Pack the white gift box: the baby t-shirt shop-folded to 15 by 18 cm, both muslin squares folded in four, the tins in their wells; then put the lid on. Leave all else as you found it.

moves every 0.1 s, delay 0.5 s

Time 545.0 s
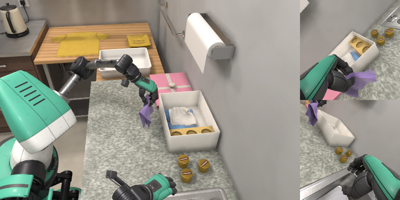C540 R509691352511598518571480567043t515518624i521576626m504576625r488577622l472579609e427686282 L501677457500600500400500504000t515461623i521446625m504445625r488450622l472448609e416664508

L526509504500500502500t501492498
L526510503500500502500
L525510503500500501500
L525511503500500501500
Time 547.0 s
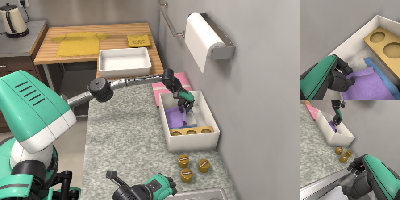C540 R509691352511598518571480567043t515518624i521576626m504576625r488577622l472579609e427686282 L546702470493600499401493487000t515461624i521446625m504445625r488451622l472448609e445674475

L504501500500500498500
hold
hold
L500499501
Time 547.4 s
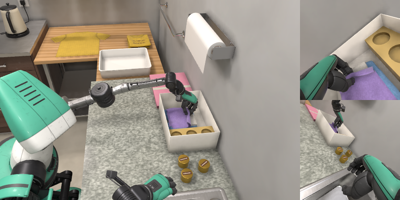C540 R509691352511598518571480567043t515518624i521576626m504576625r488577622l472579609e427686282 L551705470497600500401497487000t515461624i521446625m504445625r488451622l472448609e447677470

hold
hold
hold
L502500500500500499500
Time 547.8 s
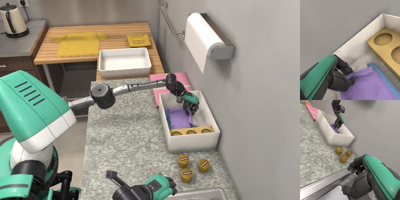C540 R509691352511598518571480567043t515518624i521576626m504576625r488577622l472579609e427686282 L553706470500600500401500487000t515461624i521446625m504445625r488451622l472448609e447678468

L505501500500500498500
L506502500501500497500
L505501501501500496500
L503500501
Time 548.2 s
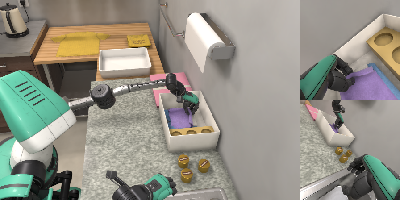C540 R509691352511598518571480567043t515518624i521576626m504576625r488577622l472579609e427686282 L554706471500600500401501487000t515461624i521446625m504445625r488451622l472448609e447678468

R499499501
hold
hold
hold
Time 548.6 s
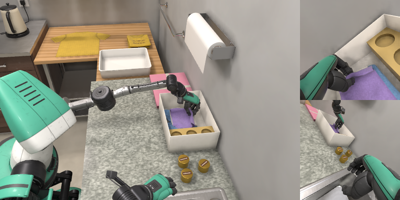C540 R509691352511598518571480567043t515518624i521576626m504576625r488577622l472579609e427686282 L556707471504600501401504487000t515461624i521446625m504445625r488451622l472448609e448679466

hold
L500499501t501493497i500505498m500502499r500499500
L501499500500500499500t501500500i500498500m500497500r499493501l499494501
L502498499500500497500t500509500i500490500m500490500r500486500l499486501
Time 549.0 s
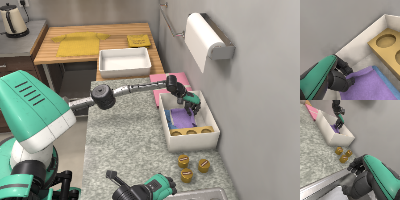C540 R509691352511598518571480567043t515518624i521576626m504576625r488577622l472579609e427686282 L556707471505600501401505487000t515461624i521446625m504445625r488451622l472448609e448679468

L503497499500500496500t500514501i500486500m500488500r500482501l500484500
L504497499501500495500m500490500r500488499
L505498497501500495500r500493499l501493499
L504497497500500495500
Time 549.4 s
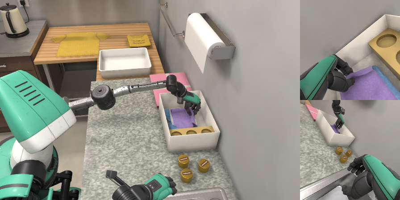C540 R509691352511598518571480568043t515518624i521576626m504576625r488577622l472579609e427686282 L556707471505600501401505487000t515461624i521446625m504445625r488451622l472448609e448679468

L503496497500500495500
L503494497501500496500
L503492497501500497500
L502490497500500497500
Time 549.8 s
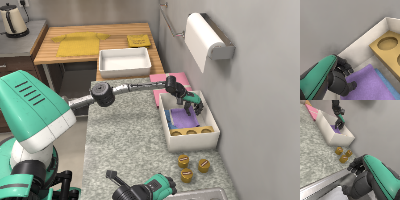C540 R509691352511598518571480567043t515518624i521576626m504576625r488577622l472579609e427686282 L558706471511599502401511487024t515472624i521434625m504433625r487434622l472433610e446679473

L502489498
L501491499500500499500
L501494498
hold
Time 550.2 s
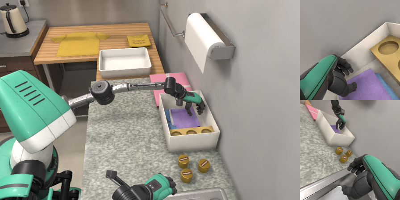C540 R509690353511598518571480568043t515518624i521576626m504576625r488577622l472579609e427686282 L560704469518598503403518487028t515475624i521432625m504431625r487431621l472429609e446678476

hold
hold
L499495500
L497489499500500501500
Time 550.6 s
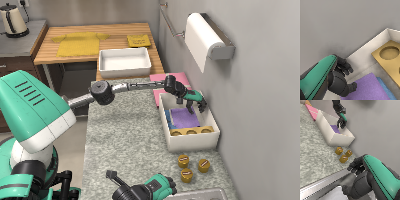C540 R509691352511598518571480567043t515518624i521576626m504576625r488577622l472579609e427686282 L561700468520598503403521487028t515475624i521432625m504431625r487431621l472429609e446677474

L494484497500500502500
L491481495500500503500
L486480494500500503500
Re500501500 L480480493499500503500e489483517
L474484493499500504500e485481525
